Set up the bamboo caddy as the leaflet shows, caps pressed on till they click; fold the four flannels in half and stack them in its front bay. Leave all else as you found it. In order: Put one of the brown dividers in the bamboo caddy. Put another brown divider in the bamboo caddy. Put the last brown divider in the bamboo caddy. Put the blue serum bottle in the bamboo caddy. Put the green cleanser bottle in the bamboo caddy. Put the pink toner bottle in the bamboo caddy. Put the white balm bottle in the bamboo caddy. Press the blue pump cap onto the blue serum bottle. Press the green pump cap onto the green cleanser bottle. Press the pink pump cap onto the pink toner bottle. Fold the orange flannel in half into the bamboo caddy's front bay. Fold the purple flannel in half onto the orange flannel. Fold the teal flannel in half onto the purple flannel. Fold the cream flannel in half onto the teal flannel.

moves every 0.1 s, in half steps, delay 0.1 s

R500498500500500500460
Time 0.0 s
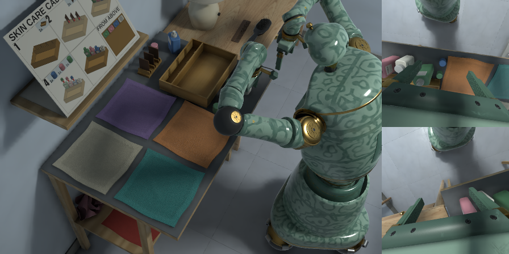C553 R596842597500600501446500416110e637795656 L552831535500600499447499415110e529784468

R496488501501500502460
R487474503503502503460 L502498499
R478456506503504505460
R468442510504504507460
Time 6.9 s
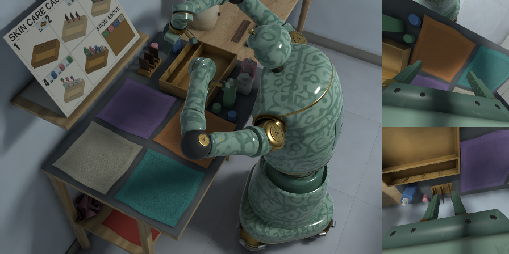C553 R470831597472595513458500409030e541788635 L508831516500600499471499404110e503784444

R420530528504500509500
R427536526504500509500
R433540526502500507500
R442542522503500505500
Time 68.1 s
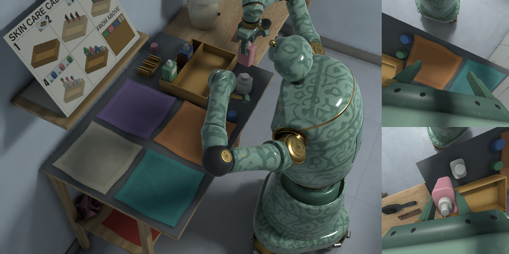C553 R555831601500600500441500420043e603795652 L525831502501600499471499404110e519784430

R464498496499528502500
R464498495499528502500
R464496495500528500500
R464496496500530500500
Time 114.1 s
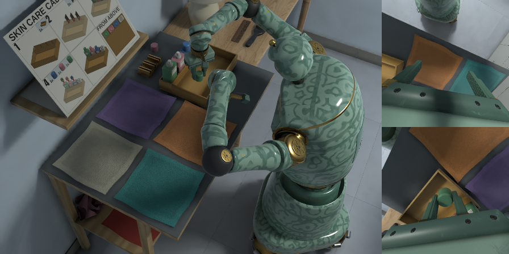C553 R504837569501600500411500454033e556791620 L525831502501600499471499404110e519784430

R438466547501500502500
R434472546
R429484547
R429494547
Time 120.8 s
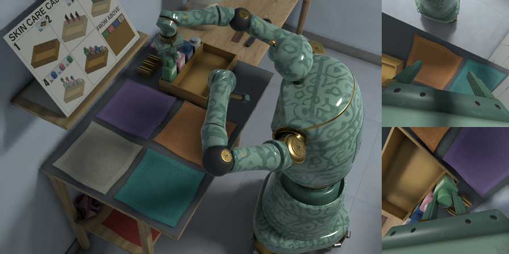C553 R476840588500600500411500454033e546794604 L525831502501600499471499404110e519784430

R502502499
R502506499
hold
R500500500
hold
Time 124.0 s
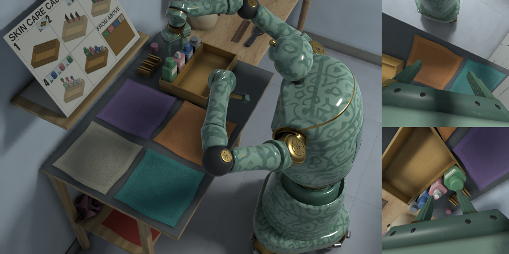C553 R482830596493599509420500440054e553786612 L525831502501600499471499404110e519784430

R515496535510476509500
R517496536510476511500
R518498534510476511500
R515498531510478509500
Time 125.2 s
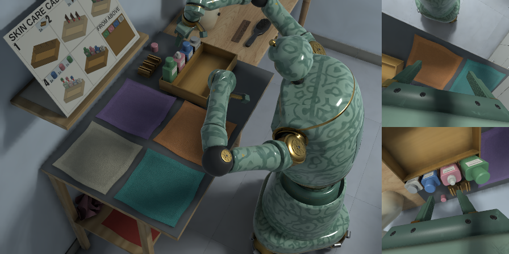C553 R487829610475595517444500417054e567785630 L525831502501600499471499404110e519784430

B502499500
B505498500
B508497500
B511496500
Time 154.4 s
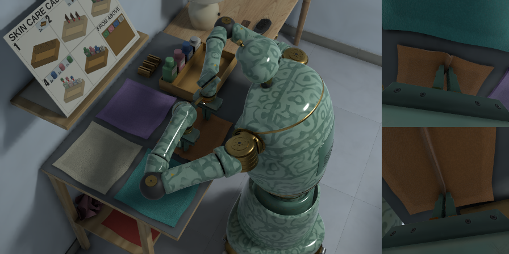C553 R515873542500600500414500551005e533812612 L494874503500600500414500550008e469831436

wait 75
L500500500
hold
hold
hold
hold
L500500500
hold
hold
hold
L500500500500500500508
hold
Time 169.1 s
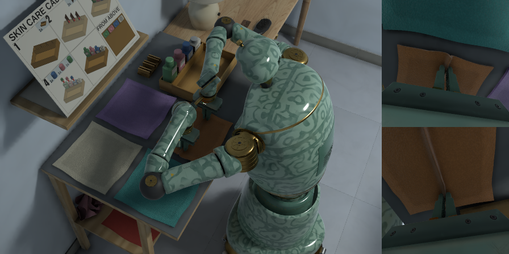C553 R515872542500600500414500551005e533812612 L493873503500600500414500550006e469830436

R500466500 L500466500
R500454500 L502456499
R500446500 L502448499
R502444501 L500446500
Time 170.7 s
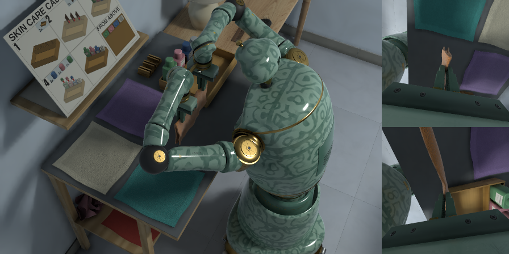C553 R509831547501600500411501546005e540786611 L490831507500600500412501547006e474791437

R497488503 L499486502e516470494
L500496500502498501500
R500498500
hold
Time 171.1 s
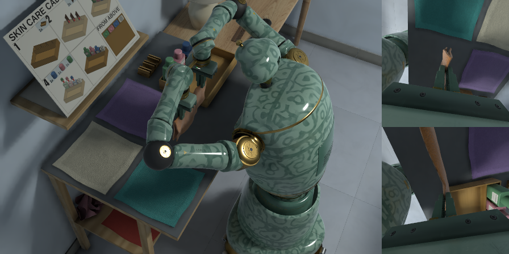C553 R508830547501600500411501546005e541785611 L490830507500600500411500546006e476787437

hold
hold
hold
hold
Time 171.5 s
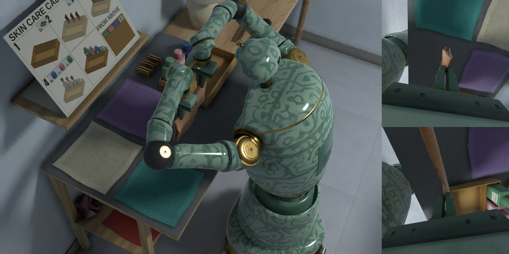C553 R508829547501600500411500546005e541785611 L490830507500600501411500546006e476787436

hold
hold
hold
hold
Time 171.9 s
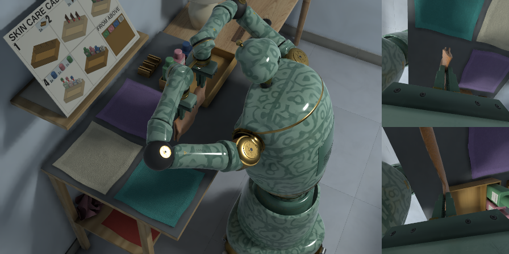C553 R508829547501600500411500546005e541785611 L490830507500600501411500546006e476787436

hold
hold
hold
hold
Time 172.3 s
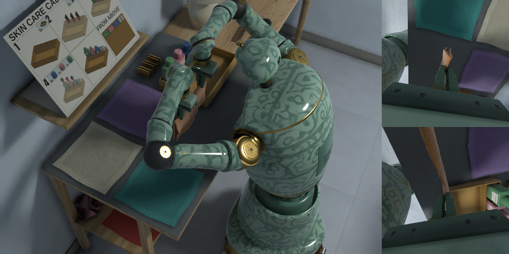C553 R508829547501600500411500546005e541785611 L490830507500600501411500546006e476787436

hold
hold
hold
hold
R505498514 L505498514
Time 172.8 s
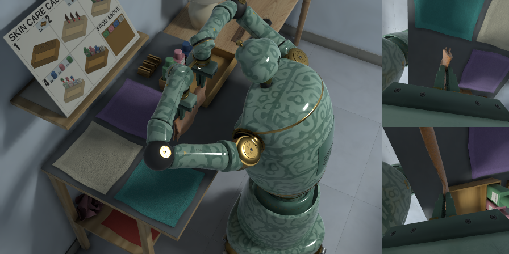C553 R508829547501600500411500546005e541785611 L490830507500600501411500546006e476787436

R509496529 L509496529
R513494545 L511494544
R515494554 L513492553
R517492559 L517492560500500500500
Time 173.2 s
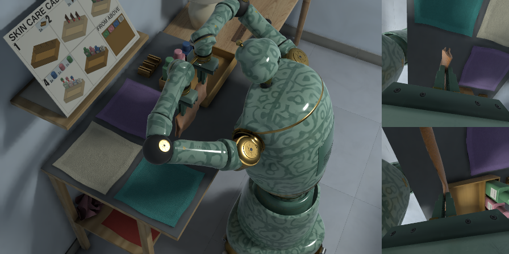C553 R510829554500600500411500546005e547785618 L491829514500600500411500546006e474784446

R518492563 L518492565
R517492567 L517492567
R517492567 L517492567500500500500
R517492567 L517492567
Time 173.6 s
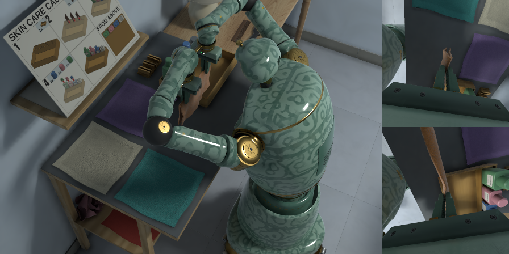C553 R513827568500600500411500546005e557786627 L495827528500600500411500546006e475780461

R515494566 L516494564
R513496566 L513498566
R511500565 L511500565
R511502565 L513500568
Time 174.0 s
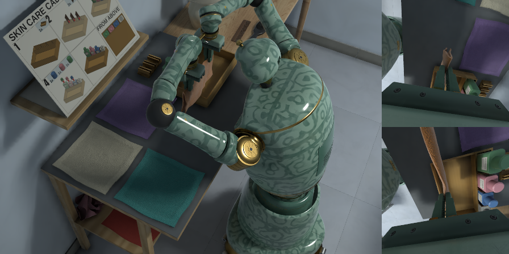C553 R516826583501600500411501546005e567787634 L497827543500600499411500546006e477779476

R511500567 L513500568
R513498568501498502500 L513502568
R513500568 L511502565
R511502567 L511500567
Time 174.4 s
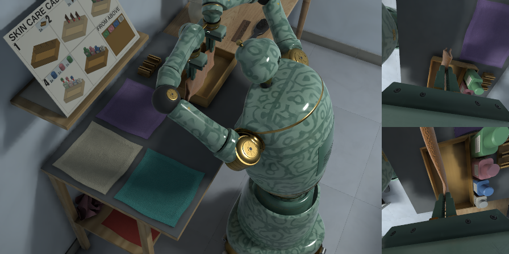C553 R518827598500600500411500545005e578789638 L500827557500600499411500546006e481779490

R511500567 L511500567
R511500565 L511500565
R508502564 L508502564
R496508561 L497508559500500500500
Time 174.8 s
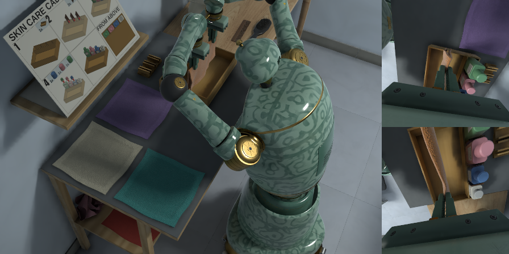C553 R520827612500600500411500545005e585791641 L502828572500600499411500546006e488782503

R482514553 L482516551
R468526541 L468528541
R463536531 L461538531
R465540524 L463540523
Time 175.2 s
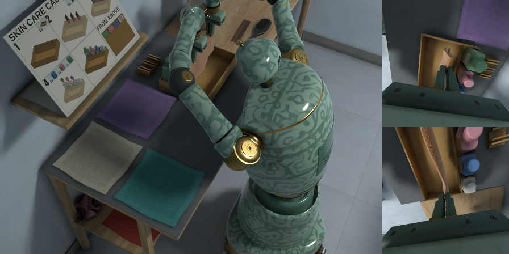C553 R516831622500600500411500545005e585792641 L498831582500600499411501546006e491786511

R471536517 L469538516
R478528511 L478530511
R484522506 L484522506
R493512502 L491510504
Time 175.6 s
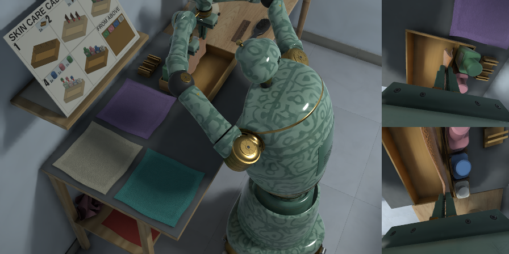C553 R510839626500600500411500545005e580795642 L492839586500600499411501546006e491793514

hold
hold
L502498499
R500498500
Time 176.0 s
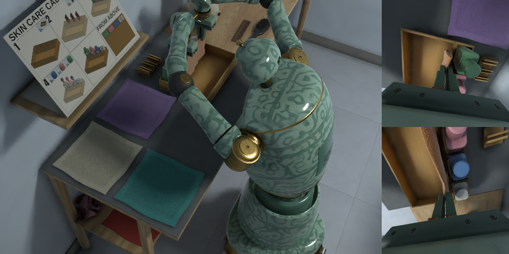C553 R509841627500600500411500545005e579796642 L490841587500600499411500546006e490794515

hold
hold
L501496498
hold
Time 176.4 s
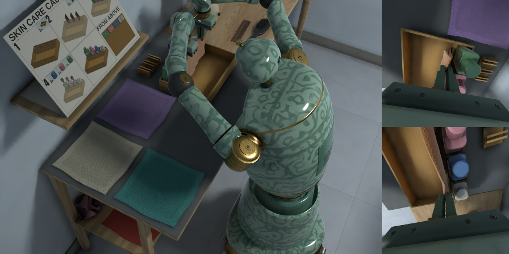C553 R509841627500600500411500545005e579796642 L490841587500600499411500546006e490794515

hold
hold
hold
hold
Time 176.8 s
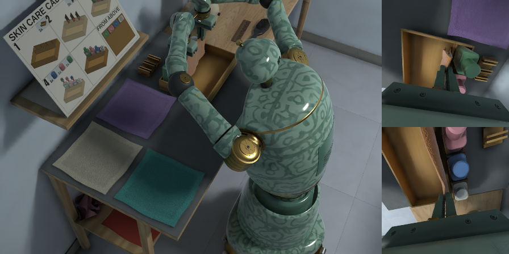C553 R509841627500600500411500545005e579796642 L490841586500600499411500546006e490794515

hold
hold
hold
hold
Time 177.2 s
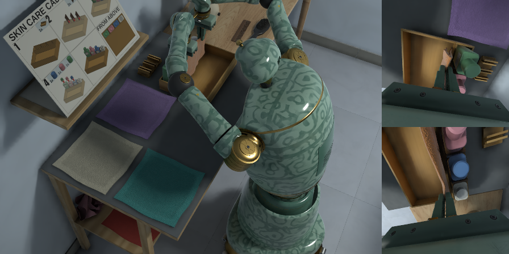C553 R509841627500600500411500545005e579796642 L490841586500600499411500546006e490794515

hold
hold
hold
hold
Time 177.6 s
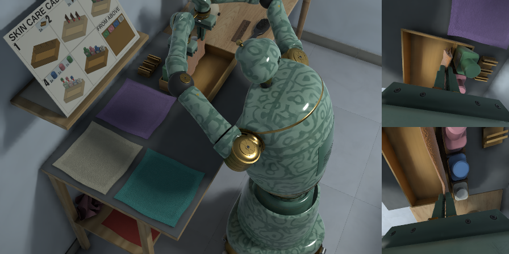C553 R509841627500600500411500545005e579796642 L490841586500600499411500546006e490794515

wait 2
R505504497 L505504497
R508510494 L509510496
R512514493 L512516493
R515518492 L513518491
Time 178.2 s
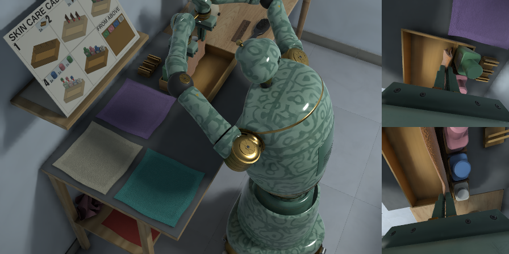C553 R509842626500600500411500545005e580797642 L491842586500600500411500546006e490795514

R517522490499500502500 L517520490
R517522490 L519522491501500502500
R522520489501500502500 L522520489503500505500
R522518487503500505500 L522518489
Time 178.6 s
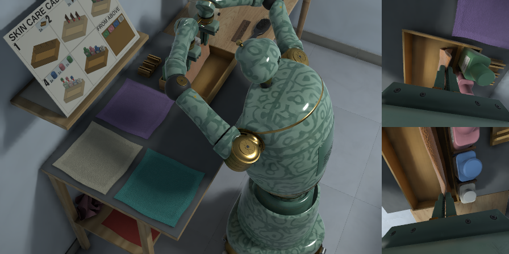C553 R512846625499600500411499545005e583800644 L494846584499600500411499546006e487796512

R522518487503500505500 L522518489503500505500
R520520489503500505500 L520520489503500505500
R520520489502500507500 L520520489503500505500
R520520489502500507500 L520520489504500507500
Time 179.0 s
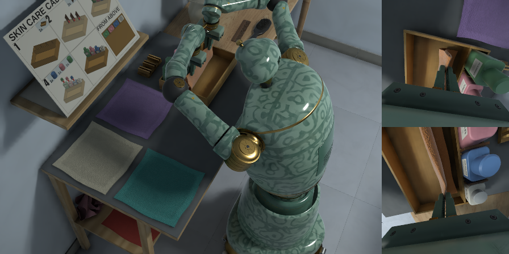C553 R517851622495600503411494545005e589804645 L499852582495600502411495546006e485796510

R522520489502500507500 L522518489504500507500
R520520489504500507500 L520518489504500507500
R520520489504500507500 L519520491504500507500
R520520489504500507500 L519520491504500507500
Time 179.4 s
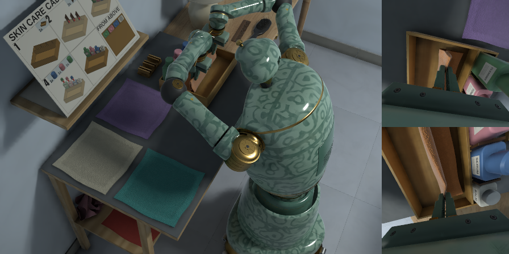C553 R521855621490599505412489545005e593806646 L503856580490599505412489546006e484796509

R520520489504500507500 L520520489504500507500
R520520489504500507500 L520518489502500507500
R520520489502500507500 L520520489502500507500
R520520489502498507500 L519520491504500507500
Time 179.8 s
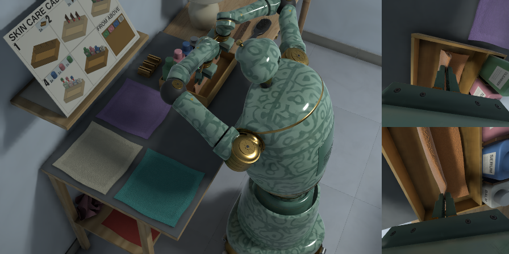C553 R525860618485598508412482545005e598809647 L507860578485599508412483545006e484796509

R519520491502498507500 L519520491505500505500
R519520491502500507500 L519520491503500505500
R517518490503500505500 L519518491503500505500
R515514492503500505500 L515516492503500505500
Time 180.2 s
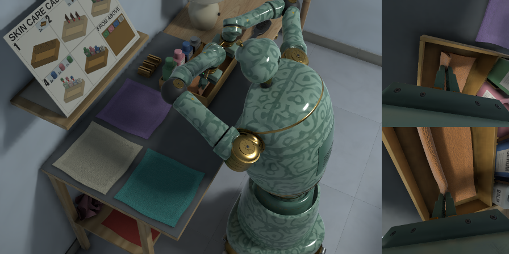C553 R529865616480597510413477544005e603812647 L511865576480598510413478545006e485797510

R512510493 L512512493501500504500
R510508494501500502500 L510508494
hold
hold
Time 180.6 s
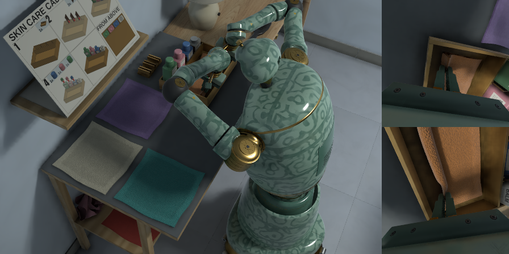C553 R532868615477597511414475544005e606814647 L513868574477597511414475545006e486797511

R500500500 L501500498502500501500
hold
hold
R501500498502500501516 L500498500500500500514
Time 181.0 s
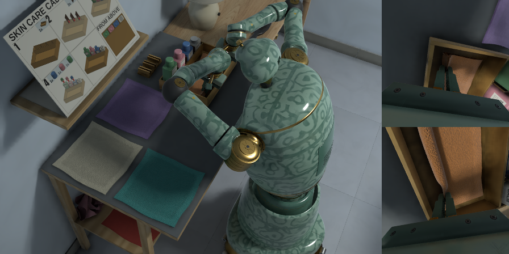C553 R532868615477597511414475544005e606814647 L513868574477597512414474544006e485797510

hold
hold
hold
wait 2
R502490499 L502492499
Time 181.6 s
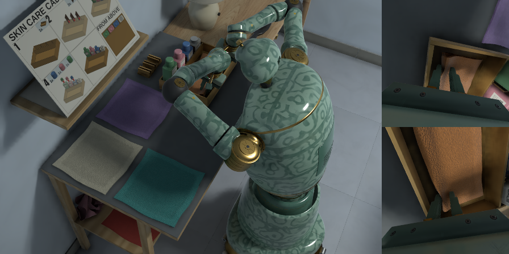C553 R532868615477597512414474543021e606814647 L513868574477597512414474544020e485797510

R504482499 L505484497
R507474498 L507474496
R507470496 L507470496
R505466495 L507466498
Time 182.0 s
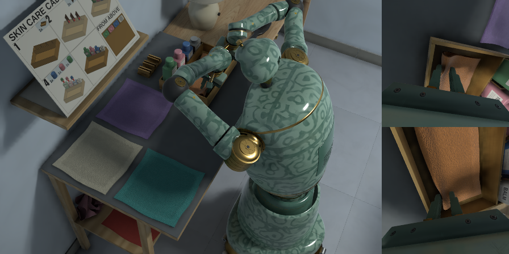C553 R532865615477597512414474544021e607813647 L514865574477597512414474544020e486795510

R503464497 L505462497
R502462499 L502460499
R502462501 L502462499
R501466498 L502466499
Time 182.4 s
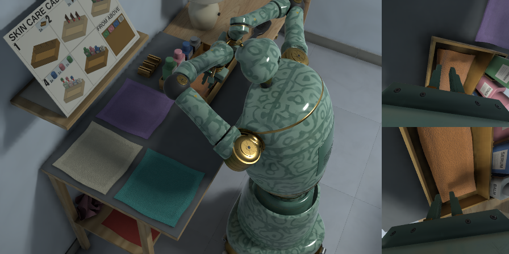C553 R533857614477597512414474544021e607811647 L515857574477597512414474544020e487790509

R501470498 L501470498
R502476499 L500476500
R502482501 L500484500
R500492500 L500492500
